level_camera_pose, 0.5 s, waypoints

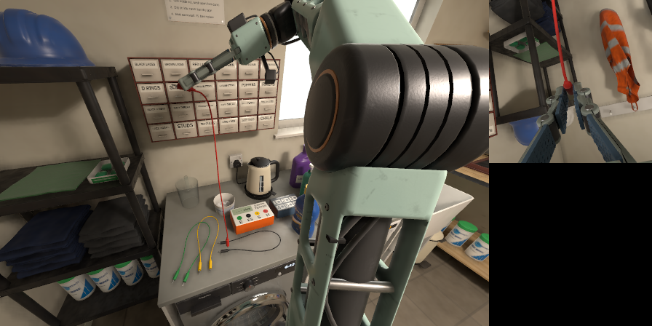R -126 30 434, -88 46 -9, 11 1 -99, 11. Base. Camera 1603, 0 49 87, 100 0 0
R469508358412546491511501401011 B500500500

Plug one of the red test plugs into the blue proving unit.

R469521350422559478528500404000
